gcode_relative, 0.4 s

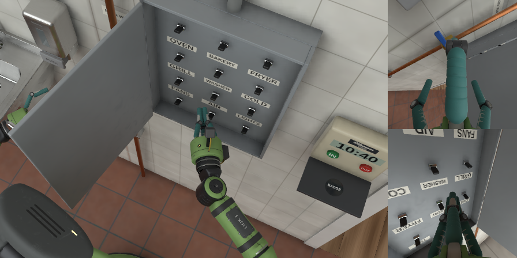R 580 -96 1254, 87 49 -6, -45 74 -50, 2. L 489 357 1070, 84 -54 0, 0 1 100, 102. Camera 52 -268 2350, 39 14 -91, 42 -91 4

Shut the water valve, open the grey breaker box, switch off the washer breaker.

T1 G91 G1 X50.0 Y-6.3 Z-6.9 A-2.6 B4.9 C-4.4 S0.2
